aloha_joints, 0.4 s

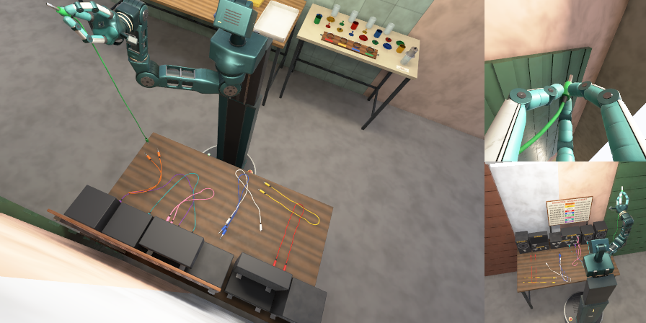R joints 60 92 99 67 -91 33, 462 -289 951, 76 -15 64, -64 -38 67, 8, tips 0 -11 151, 11 7 152, -10 6 151. Torso joints 687. Base. Camera 870 305 1374, -47 -10 -88, -39 91 11
[1.045, 1.606, 1.729, 1.169, -1.588, 0.572, 0.05, 0.000, -0.011, 0.151, 0.011, 0.007, 0.152, -0.010, 0.006, 0.151, 0.687, 0.000, 0.000, 0.000]

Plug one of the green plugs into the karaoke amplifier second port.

[1.045, 1.606, 1.729, 1.169, -1.589, 0.572, 0.09, 0.000, 0.008, 0.139, -0.016, -0.008, 0.131, 0.016, -0.009, 0.131, 0.687, 0.000, 0.000, 0.000]
